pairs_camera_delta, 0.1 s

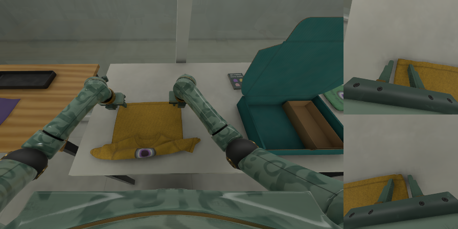R 38 -56 691, -5 22 97, 100 0 6, 38. L -268 -47 685, 4 22 98, 100 -2 -3, 39. Base. Head 0 57. Camera 566, 0 -54 -84

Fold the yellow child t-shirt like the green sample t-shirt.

R: position x=+0 y=+1 z=+0 rotation rx=-0.2 ry=+0.0 rz=+0.0 grip=+1 | L: position x=+0 y=-1 z=+0 rotation rx=-0.1 ry=+0.0 rz=+0.0 | base forward=+0 left=+0 turn_left=+0.0 | head pan=+0.0 tilt=-0.1
